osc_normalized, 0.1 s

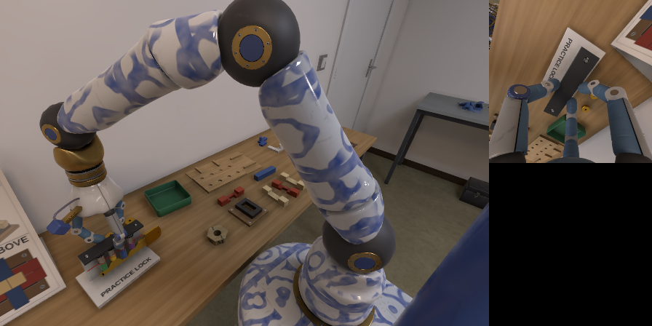R 418 311 104, -5 -1 -100, 97 23 -5, 30, tips 0 -27 146, 16 12 144, -16 12 144. Base. Camera -22 335 529, 63 -56 -54, -64 -77 5

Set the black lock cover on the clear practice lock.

[-0.001, -0.003, -0.015, 0.000, 0.000, 0.000, 0.79, 0.000, 0.000, 0.000, 0.000, 0.000, 0.000, 0.000, 0.000, 0.000, 0.000, 0.000, 0.000]
